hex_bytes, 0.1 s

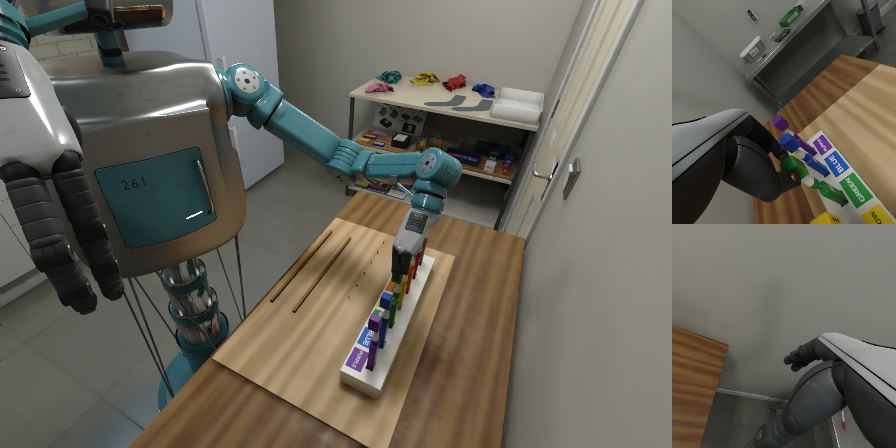R -187 178 206, 0 100 0, 58 0 -82, 96, tips 15 -12 123, 21 106 124, 4 106 125. L 147 508 509, -2 100 -3, 43 4 90, 2, tips 15 -36 123, 16 -61 125, 7 -45 63. Base. Camera 732, 2 61 80, 100 -3 0

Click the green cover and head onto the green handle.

8008008008008008000008008008008008008008008008007FD7FF820800800800FFF800800800800800800800800800800800800
